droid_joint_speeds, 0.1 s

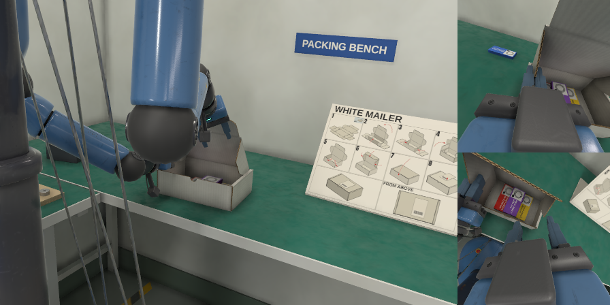R joints -31 -22 123 -14 -61 -13, 414 -70 213, 66 15 -73, 58 -72 38, 52. L joints -41 -10 69 -104 -56 126, 465 119 114, 97 22 -12, 23 -97 4, 6. Torso joints 836. Base. Camera -427 -645 502, 80 51 -31, 55 -83 6

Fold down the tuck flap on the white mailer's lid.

[-0.22, 0.08, 0.29, -0.05, -0.47, -0.58, 0.44, 0.00, 0.00, 0.00, 0.00, 0.00, 0.00, 1.00, 0.000, 0.000, 0.000, 0.00]
